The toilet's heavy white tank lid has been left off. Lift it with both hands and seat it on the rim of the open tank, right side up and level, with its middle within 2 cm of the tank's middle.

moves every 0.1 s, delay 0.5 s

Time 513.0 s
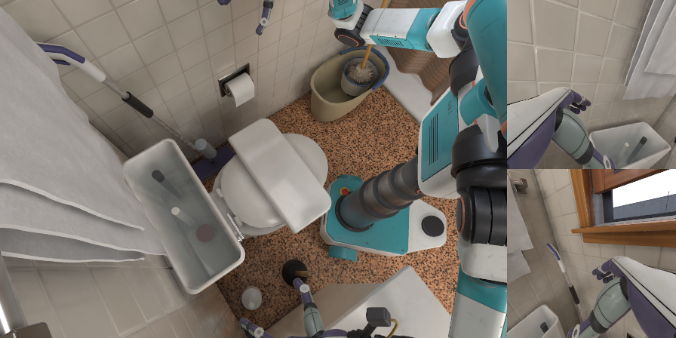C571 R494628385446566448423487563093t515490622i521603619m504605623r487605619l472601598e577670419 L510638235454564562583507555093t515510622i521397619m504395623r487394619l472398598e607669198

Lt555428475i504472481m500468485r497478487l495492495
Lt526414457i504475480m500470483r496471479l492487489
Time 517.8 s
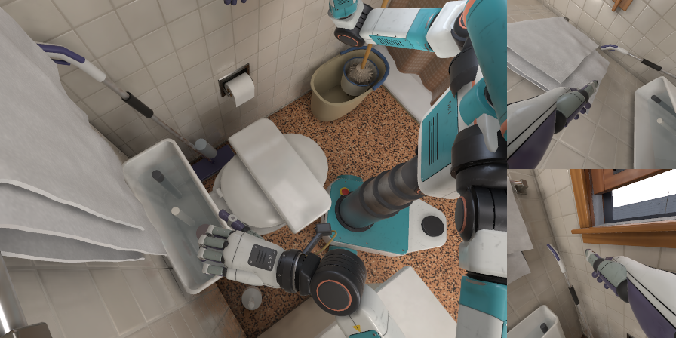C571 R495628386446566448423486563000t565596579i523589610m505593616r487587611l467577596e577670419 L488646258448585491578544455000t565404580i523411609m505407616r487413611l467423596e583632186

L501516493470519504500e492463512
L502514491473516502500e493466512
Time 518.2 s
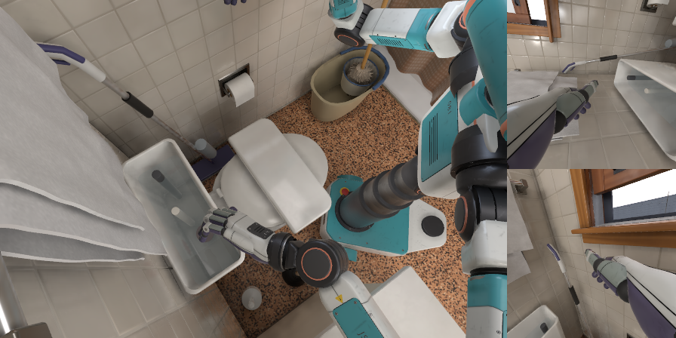C571 R495628386446566448423486563000t565596579i523589610m505593616r487587611l467577596e577670419 L484655260430563467550510414000t565404580i523411609m505407616r487413611l467423596e574610188

L502505493487508501500e497484508
L501504495492505500500e498490505
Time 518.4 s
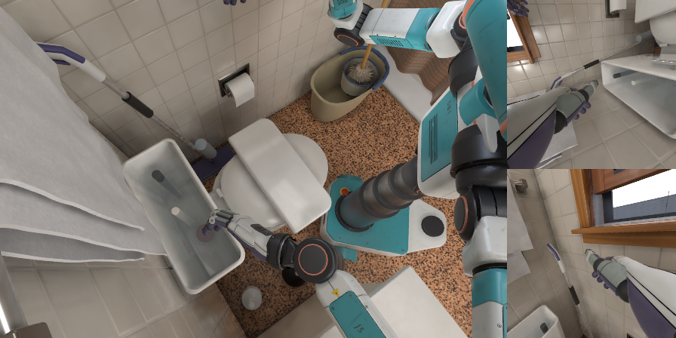C571 R494627386446566448423486563000t565596579i523589610m505593616r487587611l467577596e577670419 L484658259422552464536489407000t565404580i523411609m505407616r487413611l467423596e572602190

Le500495502
hold
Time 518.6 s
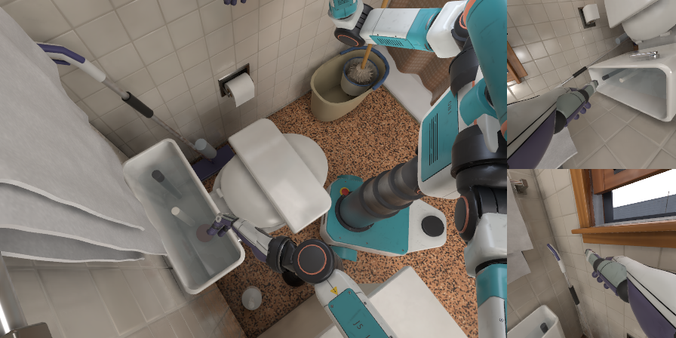C571 R495628385446566448423486563000t565596579i523589610m505593616r487587611l467577596e577670419 L484661257417543464525471408000t565404580i523411609m505407616r487413611l467423596e570594193

hold
hold
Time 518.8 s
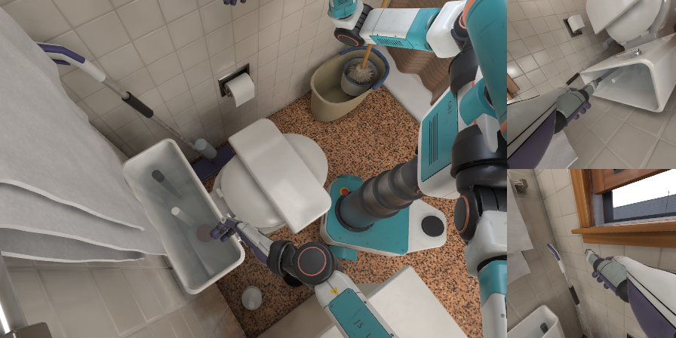C571 R495628385446566448423486563000t565596579i523589610m505593616r487587611l467577596e577670419 L485662255414538465519460410000t565404580i523411609m505407616r487413611l467423596e570590195

hold
L501499500
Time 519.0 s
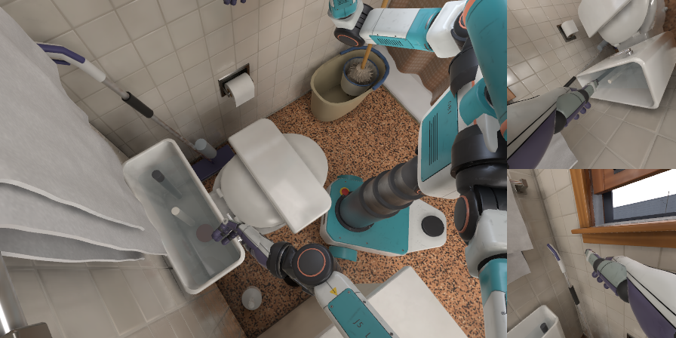C571 R494628386446566448423487563000t565596579i523589610m505593616r487587611l467577596e577670419 L485663254413536466516456412000t565404580i523411609m505407616r487413611l467423596e570587196

hold
L500498499502501501500
L499498498503502502500e507504495
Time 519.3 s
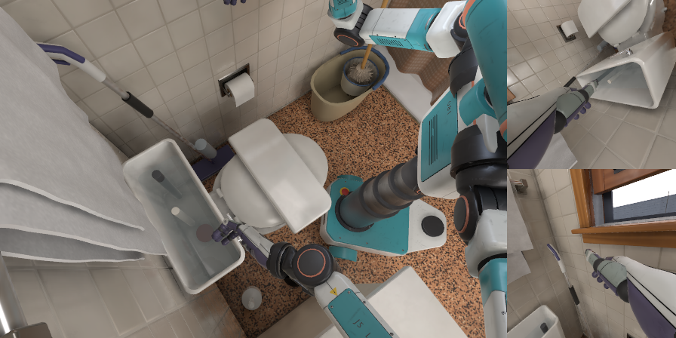C571 R495628385446566448423486563000t565596579i523589610m505593616r487587611l467577596e577670419 L485663254413536466516456412000t565404580i523411609m505407616r487413611l467423596e570587196

L500497498503503502500
L500497499504503502500
L501497499505504502500
L501498499506505502500e512508492
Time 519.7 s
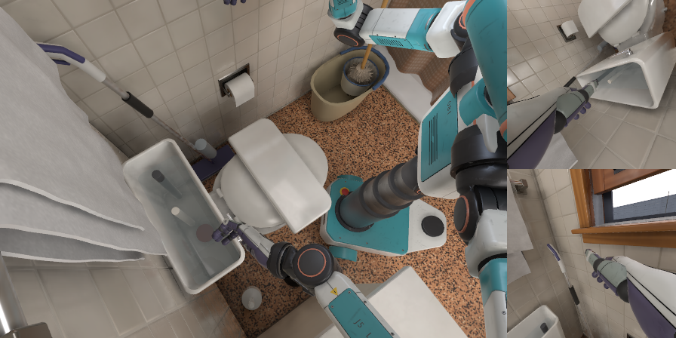C571 R495628386446566448423487563000t565596579i523589610m505593616r487587611l467577596e577670419 L485663254413536466516456412000t565404580i523411609m505407616r487413611l467423596e570587196

L502498501506507502500
L504499503507508501500
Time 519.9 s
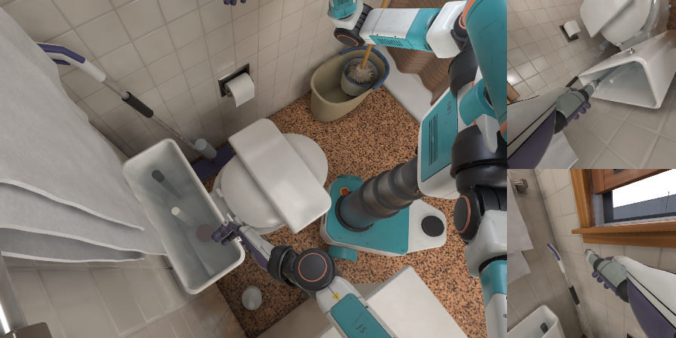C571 R495628385446566448423486562000t565596579i523589610m505593616r487587611l467577596e577670419 L484662254412536469515459410000t565404580i523411609m505407616r487413611l467423596e571588195

L506501505507509501500
L507503508507510501500
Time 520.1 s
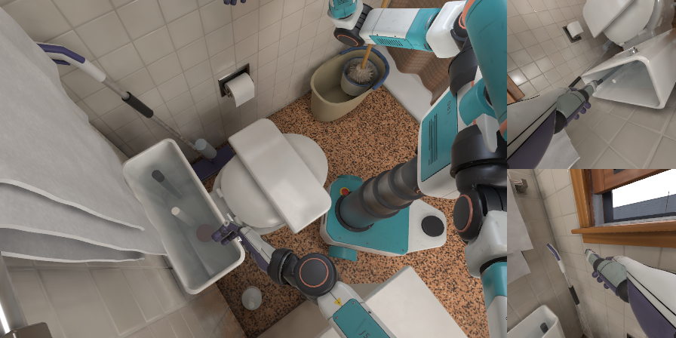C571 R495628386446566448423487562000t565596579i523589610m505593616r487587611l467577596e577670419 L484661254411536472513462408000t565404580i523411609m505407616r487413611l467423596e574589193

L509505511506512500500
L511507514506513499500
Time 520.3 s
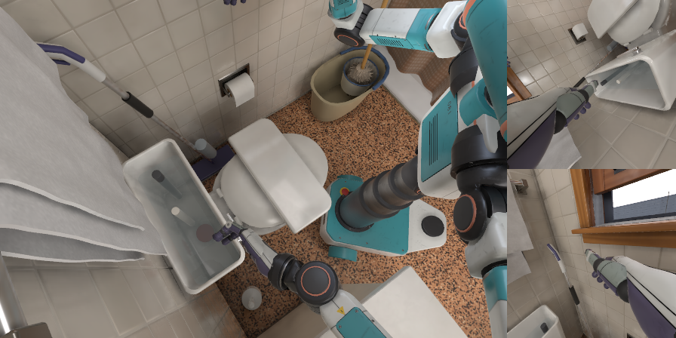C571 R495627385446566448423486562000t565596579i523589610m505593616r487587611l467577596e577670419 L485661254409535478510466406000t565404580i523411609m505407616r487413611l467423596e576591192

L513510517505515499500
L515512519504516498500
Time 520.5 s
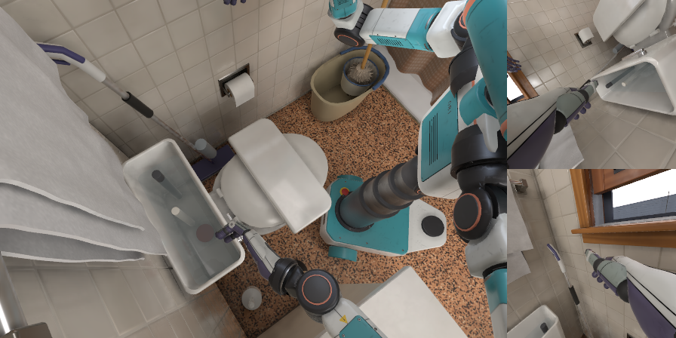C571 R495628386446566448423487562000t565596579i523589610m505593616r487587611l467577596e577670419 L486661255408536486504472404000t565404580i523411609m505407616r487413611l467423596e579594189

L517515521503517497500e499525497
L520517524501518497500e498528497
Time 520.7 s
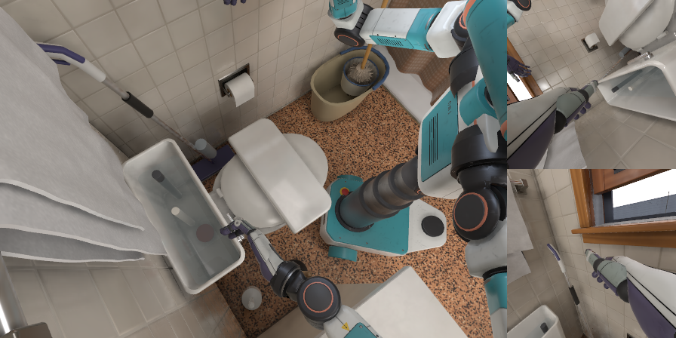C571 R495628385446566448423487562000t565596579i523589610m505593616r487587611l467577596e577670419 L487662258407536496496477403000t565404580i523411609m505407616r487413611l467423596e582599187

L521518524499519496500e493524499
Re500500499 L522519523498520496500e489521502
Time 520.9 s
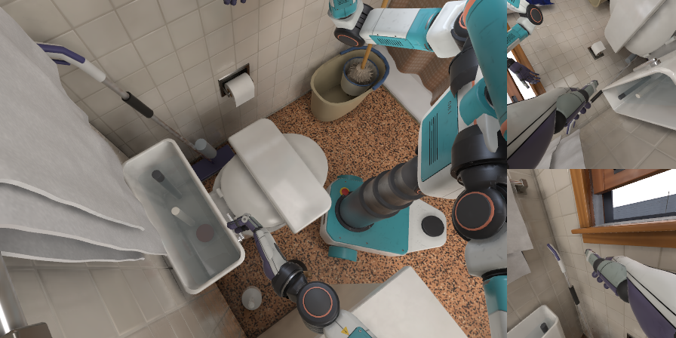C571 R495628386446566448423487562000t565596579i523589610m505593616r487587611l467577596e577670419 L490664261407536507485481403000t565404580i523411609m505407616r487413611l467423596e584603186

L523521522496521495500e487520503
L522521519494521495500e485518504
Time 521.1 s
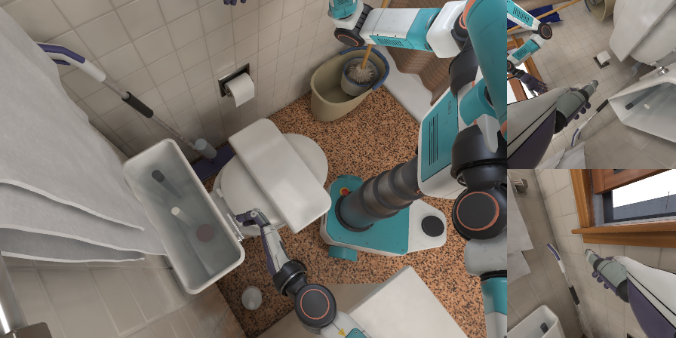C571 R495628385446566448423487562000t565596579i523589610m505593616r487587611l467577596e577670419 L493667266409537519473484405000t565404580i523411609m505407616r487413611l467423596e584608185

L522522515492519495500e483515505
L521522512490518496500e482511506
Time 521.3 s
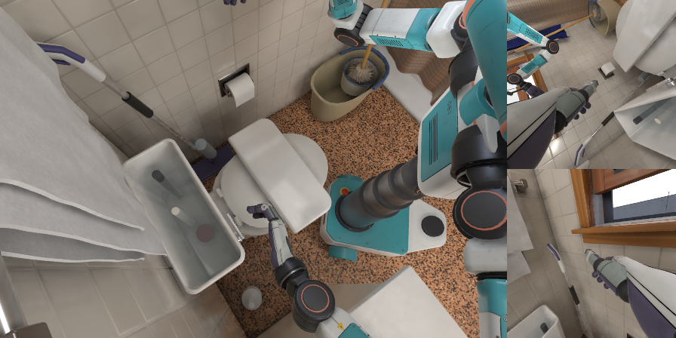C571 R495628385446566448423487562000t565596579i523589610m505593616r487587611l467577596e577670419 L498671272414539532459485410000t565404580i523411609m505407616r487413611l467423596e584614185

L518521507489518497500e481507506
L516520503488517497500e481504507
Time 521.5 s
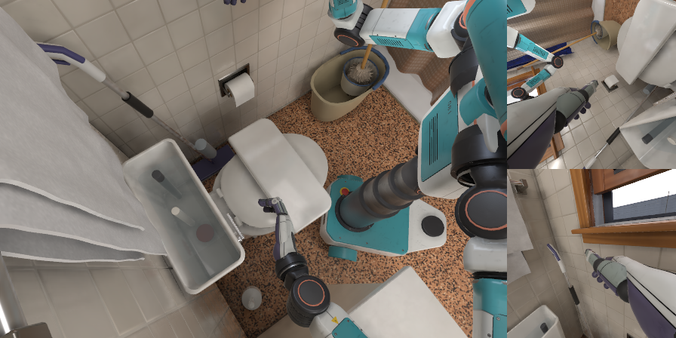C571 R495628386446566448423487563000t565596579i523589610m505593616r487587611l467577596e577670419 L503675278421543544445484418000t565404580i523411609m505407616r487413611l467423596e581619185

L514519499487515497500e483504507
L511517496487513497500e483501507
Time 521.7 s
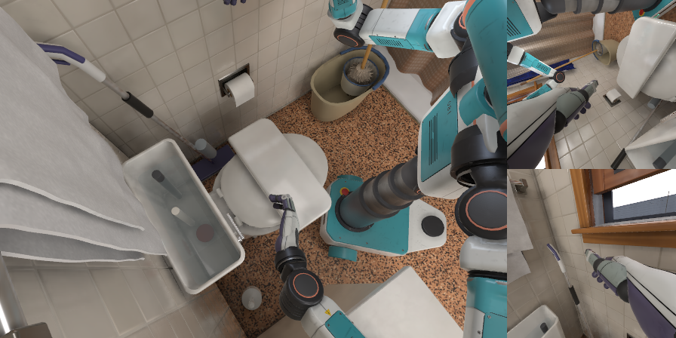C571 R494628386446566448423487563000t565596579i523589610m505593616r487587611l467577596e576670418 L508680282430548553433483428000t565404580i523411609m505407616r487413611l467423596e578623186

L508515493487512498500e484499507
L505512491487510499500e487498506
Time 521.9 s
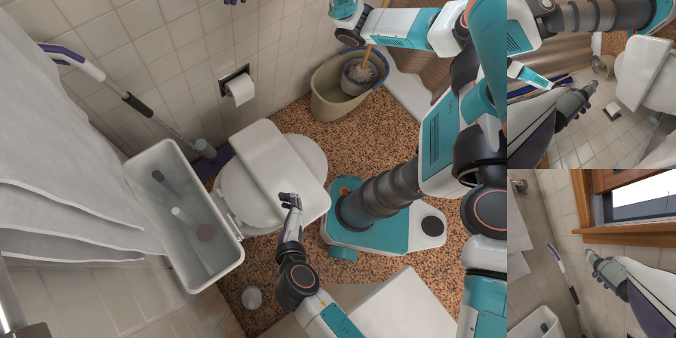C571 R495627385446566448423486563000t565596579i523589610m505593616r487587611l467577596e577670418 L513685284439554558423479439000t565404580i523411609m505407616r487413611l467423596e574625187

L504511491488508499500e487496506
L503508491490507499500
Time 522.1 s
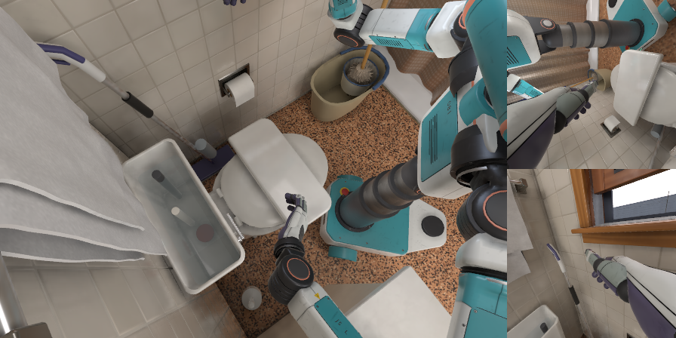C571 R494628386446566448423487563000t565596579i523589610m505593616r487587611l467577596e577671418 L517690285448561560416476452000t565404580i523411609m505407616r487413611l467423596e570626189

L501505492492505500500
L501504493494503500500
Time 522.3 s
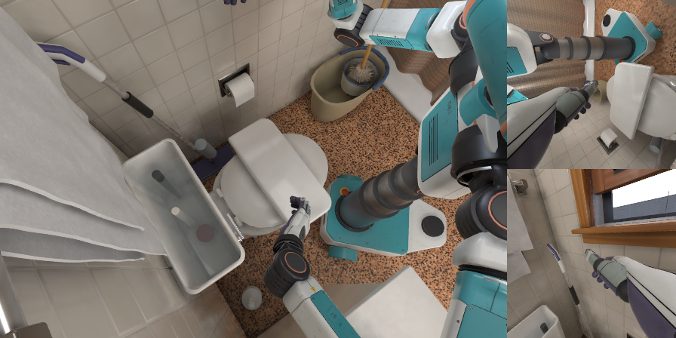C571 R495627385446566448423486563000t565596579i523589610m505593616r487587611l467577596e576670418 L519694283455567559411473463000t565404580i523411609m505407616r487413611l467423596e567627190

L501502496496502500500
hold
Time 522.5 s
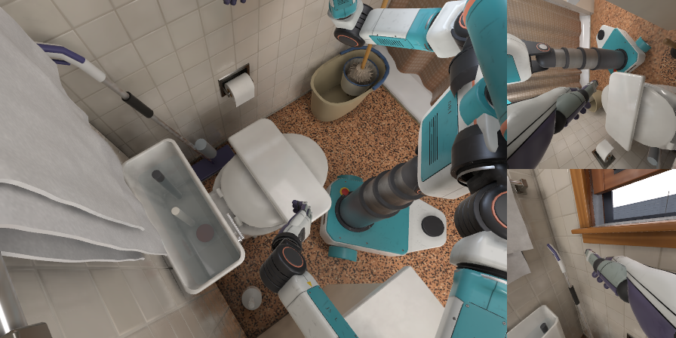C571 R495628385446566448423486563000t565596579i523589610m505593616r487587611l467577596e577670418 L520697281459573555409470472000t565404580i523411609m505407616r487413611l467423596e564626191

L500500500
hold
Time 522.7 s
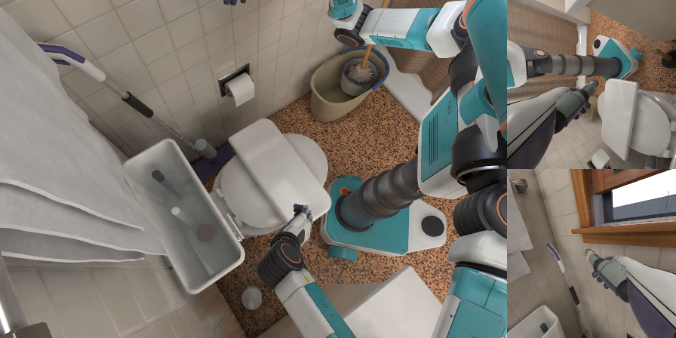C571 R494628386446566448423487563000t565596579i523589610m505593616r487587611l467577596e577670418 L521699279462577552407469479000t565404580i523411609m505407616r487413611l467423596e562625193

hold
R501512501499499498500 L502506504498503501500
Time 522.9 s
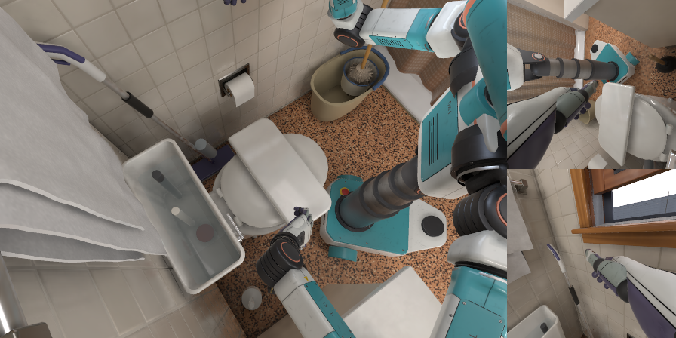C571 R495627385446566448423486563000t565596579i523589610m505593616r487587611l467577596e577670418 L521700277463579550407468482000t565404580i523411609m505407616r487413611l467423596e561625193

R501526502497498496500 L504514508495506502500
R501538503496498494500 L506520511493508503500e480502512
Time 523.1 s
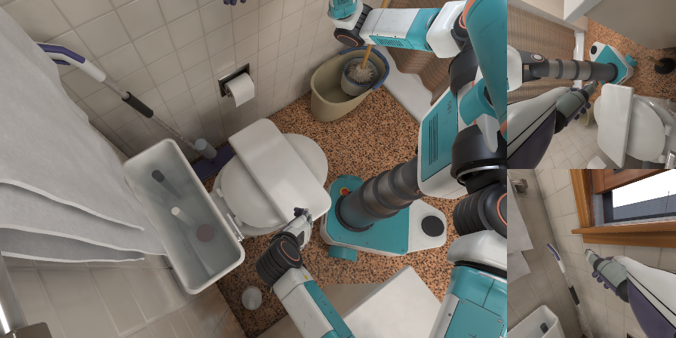C571 R495628385446566448423486563000t565596579i523589610m505593616r487587611l467577596e577670418 L521700277463579549407468482000t565404580i523411609m505407616r487413611l467423596e561625193

R501546502495498493500 L507523512492509503500
R501551502495497493500 L508525512491510504500
R501552503496497493500 L509527512491511504500
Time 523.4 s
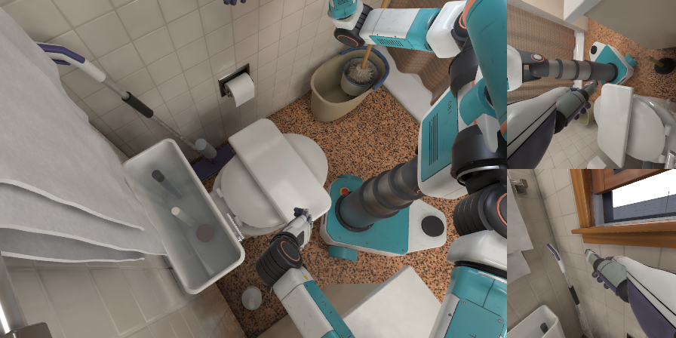C571 R495628385446566447423487562000t565596579i523589610m505593616r487587611l467577596e577670418 L521700277463579549407468483000t565404580i523411609m505407616r487413611l467423596e561625193

R502553503497497493500 L509527511491511504500
R502553502497497493500 L509527510491510504500
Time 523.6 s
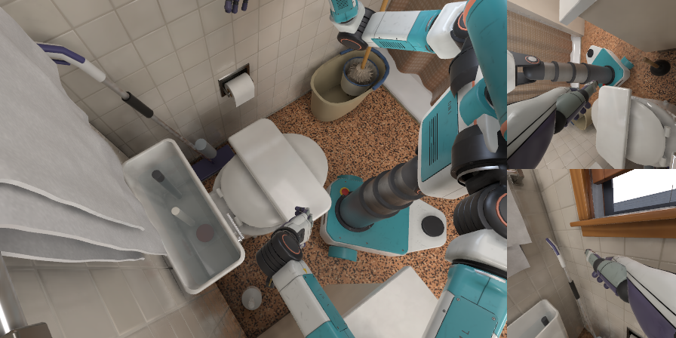C571 R495635386450566445422491561000t565596579i523589610m505593616r487587611l467577596e580673418 L522704280465581547407465490000t565404580i523411609m505407616r487413611l467423596e558626195

R502553502497498493500 L509526510491510504500
R501552503498498494500 L510526509491511504500
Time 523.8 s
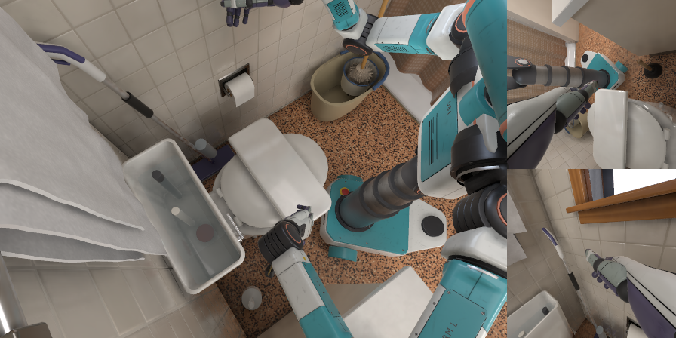C571 R495646386454567441420498560000t565596579i523589610m505593616r487587611l467577596e585678417 L523710282466583545407462499000t565404580i523411609m505407616r487413611l467423596e553627198

R501552503498498494500 L510526508491511505500
R502553502499499494500 L511526507491511504500e481512528
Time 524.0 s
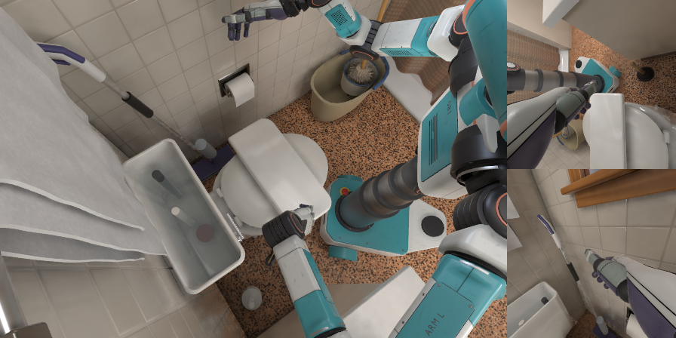C571 R496657387459568439419504558000t565596579i523589610m505593616r487587611l467577596e591683416 L525716285467584542409460509000t565404580i523411609m505407616r487413611l467423596e547629202

R502553502500499494500 L511526507491511504500
R502553502500500495500 L511526506491510504500
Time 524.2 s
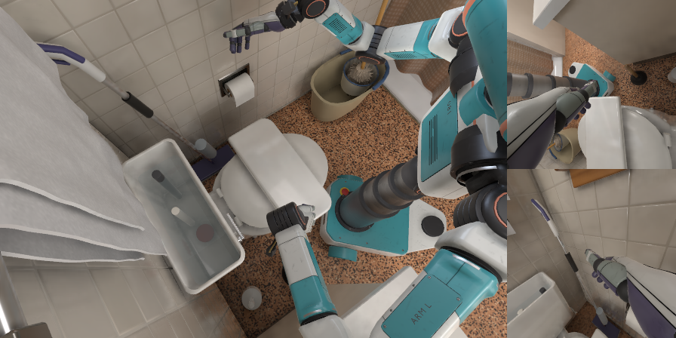C571 R496669387464568436418510556000t565596579i523589610m505593616r487587611l467577596e596686414 L527722287467586539411458519000t565404580i523411609m505407616r487413611l467423596e543632207

R502553502500500495500 L512525504491510504500
R502552502500500495500 L512525503491511504500
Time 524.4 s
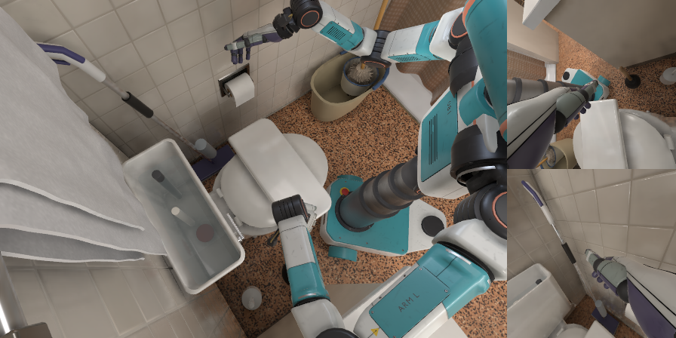C571 R496681388469569434417514555000t565596579i523589610m505593616r487587611l467577596e601689413 L530728289468588536415457529000t565404580i523411609m505407616r487413611l467423596e538635212

R502552502501500495500 L512525503491511504500
R502552502502501496500 L512525503491511505500
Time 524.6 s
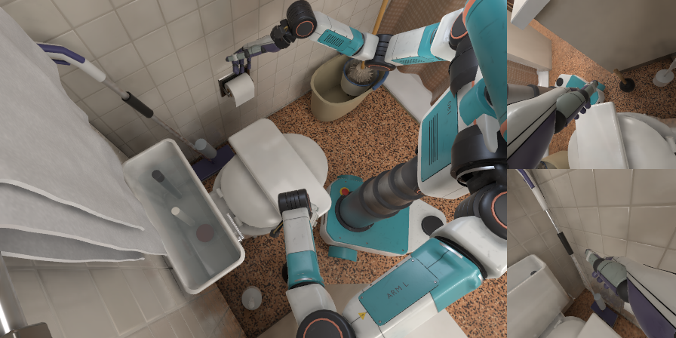C571 R497693388472569434418519554000t565596579i523589610m505593616r487587611l467577596e605691411 L532734290468589532419456539000t565404580i523411609m505407616r487413611l467423596e534637218

R502553501502501496500 L513524502491511505500
R502553501502501496500 L514524500490510504500
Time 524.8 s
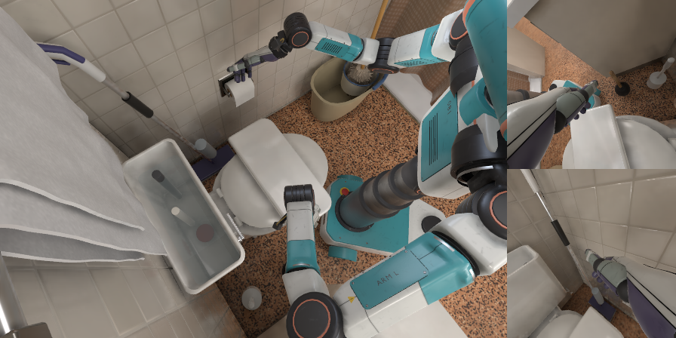C571 R497704389475570433418522553000t565596579i523589610m505593616r487587611l467577596e608692409 L534740291467590529424457548000t565404580i523411609m505407616r487413611l467423596e531641225

R501552502503502496500 L514525499490510504500e505528522
R502552502503502497500 L514525499491511504500e508528520
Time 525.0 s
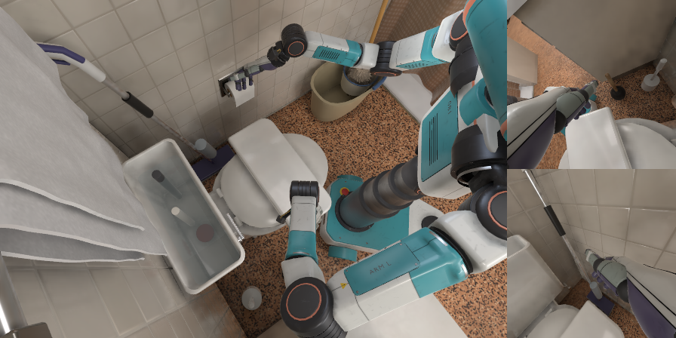C571 R498716389478571433419525553000t565596579i523589610m505593616r487587611l467577596e609694407 L537745292467591525430458558000t565404580i523411609m505407616r487413611l467423596e529645230

R502551502503502497500 L514524498491511504500e508525522
R502550501504503497500i500495500m500495500r500495500l501496500 L514522497491510504500i500505500m500505500r500505500l501504500e510524520
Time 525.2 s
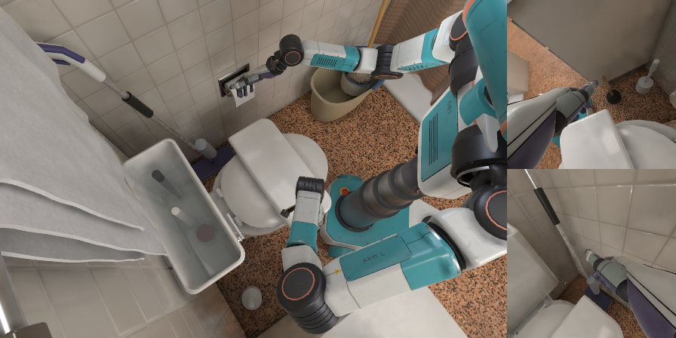C571 R498728389480573434420527554000t565596579i523589610m505593616r487587611l467577596e610695405 L539751292465591522437460566000t565404580i523411609m505407616r487413611l467423596e528650237

R502541501504503498500i500498500m500498500r500498500l500498500 L512519497493508503500i500502500m500502500r500502500l501502500e510521515
R502529500503502499500i500499500l500499500 L509513498495506503500l500501500
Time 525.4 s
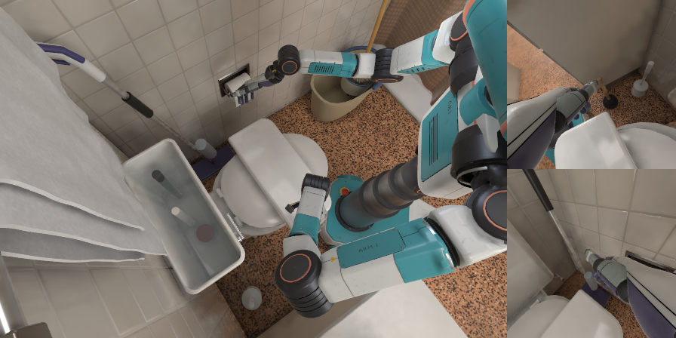C571 R499740390482574435421529555000t565596579i523589610m505593616r487587611l467577596e610696403 L542756292464592518443464574000t565404580i523411609m505407616r487413611l467423596e527654243

R500515501 L504506499
hold
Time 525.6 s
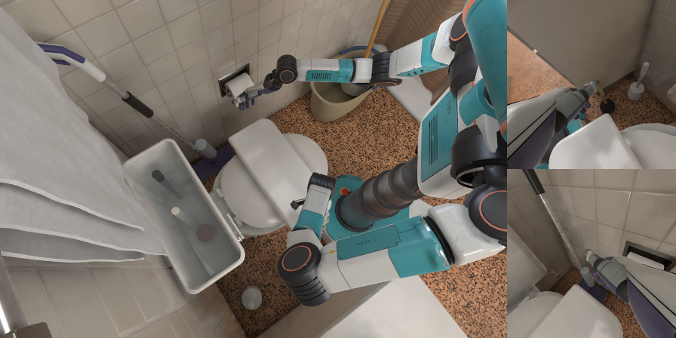C571 R499751390483576437423530556000t565596579i523589610m505593616r487587611l467577596e608697400 L545762291463592515451467581000t565404580i523411609m505407616r487413611l467423596e529661247

L500500499500500500500
hold
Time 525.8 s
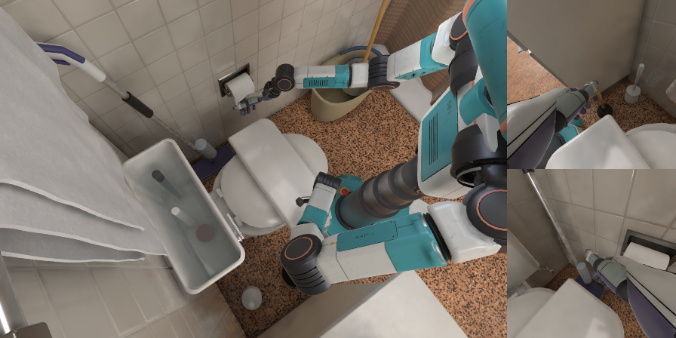C571 R499762391484578439425530558000t565596579i523587610m505591616r487584611l467575596e606698397 L548767291461592512458471586000t565404580i523413609m505410616r487415611l467425596e531666252

hold
L500499501
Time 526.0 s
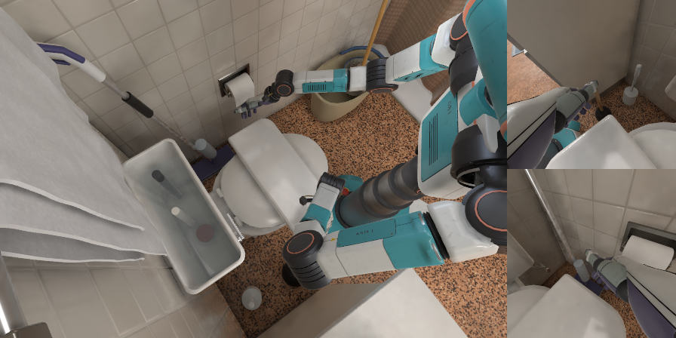C571 R500768391484579441425529560000t565596579i523587610m505591616r487585611l467575596e605699395 L550769290460591510462473588000t565404580i523413609m505410616r487415611l468425596e533670255

R500499500e502504502 Le498501499
Re503507503 L500499500e496503498
R501499500e504510503 Le495505497
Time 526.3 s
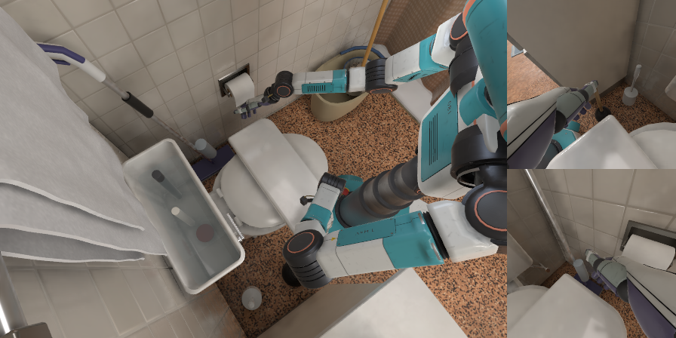C571 R499768391483579441425529560000t565596579i523587610m505591616r486585611l467575596e604699395 L550769290460591510462473589000t565404580i523413609m505410616r487415611l467425596e533670255

Re504512503 Le494507496
Re504515504 L500498500e493508496
Re504517505 Le492510495
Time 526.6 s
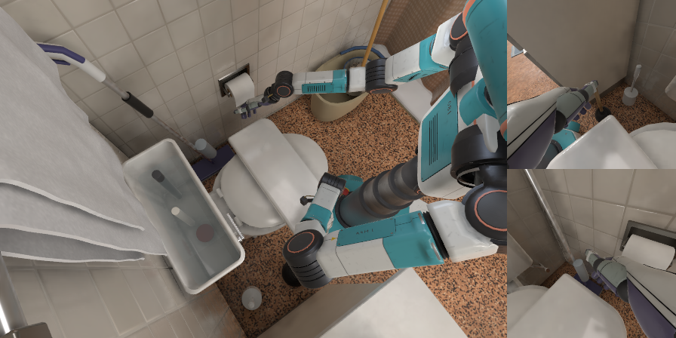C571 R499768391483579441426529560000t565596579i523587610m505591616r486585611l467575596e604699395 L550769290460591510462473588000t565404580i523413609m505410616r487415611l467425596e533670255

R500498500e504518505 Le492511495
Re504519505 Le492512496
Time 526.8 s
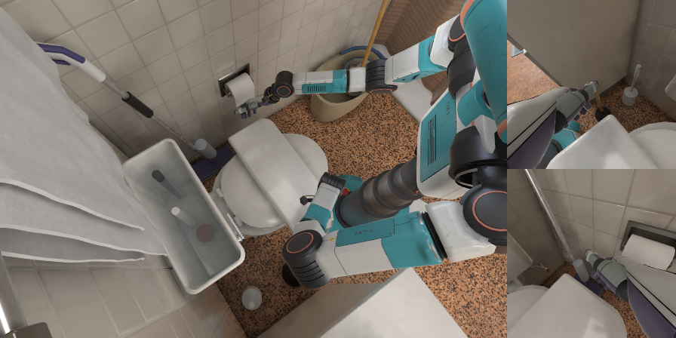C571 R500768391484579441426529560000t565596579i523587610m505591616r486585611l467575596e605700396 L550769290460591510462473588000t565404580i523413609m505410616r487415611l467425596e532671255

Re503519505 Le492513496
Re502519506 Le492513496
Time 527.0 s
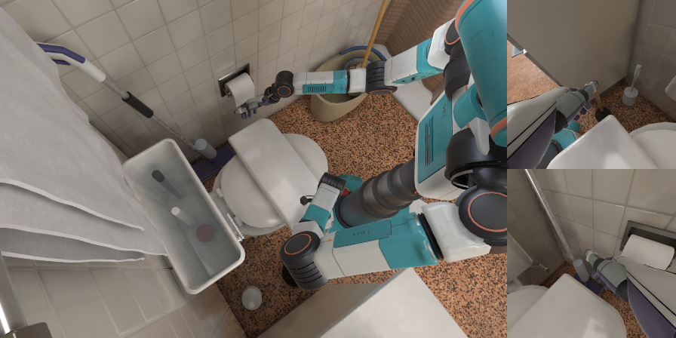C571 R500768391483579441426529560000t565596579i523587610m505591616r486585611l467575596e606703396 L550769290460591510462473588000t565404580i523413609m505410616r487415611l467425596e531672254

Re502519506 Le492513496
Re501519505 Le492514497
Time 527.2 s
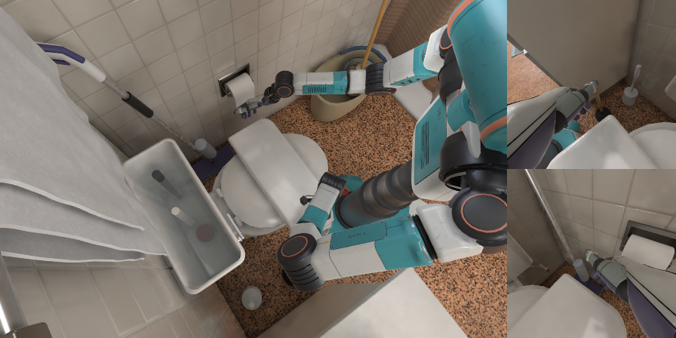C571 R500768391483579441426529560000t565596579i523587610m505591616r486585611l467575596e607707397 L550769290460591510462473589000t565404580i523413609m505410616r487415611l467425596e530674253

Re501519505 L500500500e492514497
Re500519506 Le492514497
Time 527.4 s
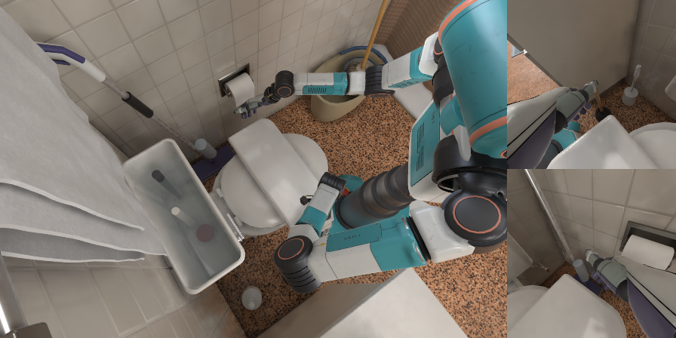C571 R500767391483579441426529560000t565596579i523587610m505591616r486585611l467575596e608711398 L550769290460591510462473588000t565404580i523413609m505410616r487415611l467425596e528677252

R499500500e499519506 Le492515498
Re499519506 Le492515498
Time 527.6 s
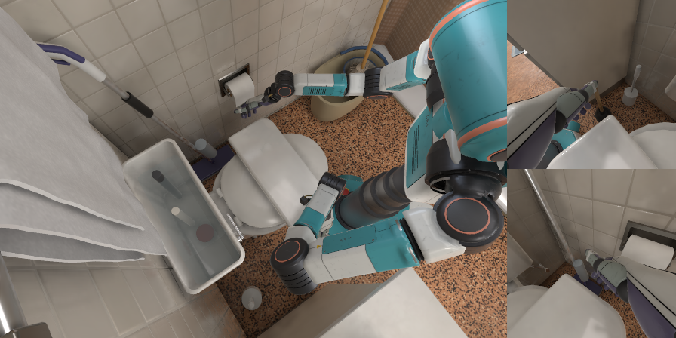C571 R500767391483579441426529560000t565596579i523587610m505591616r486585611l467575596e608715399 L550769290460591510462473588000t565404580i523413609m505410616r487415611l467425596e526680251

Re499518506 L500500500e492515498
R501500500e499515505 Le494513499
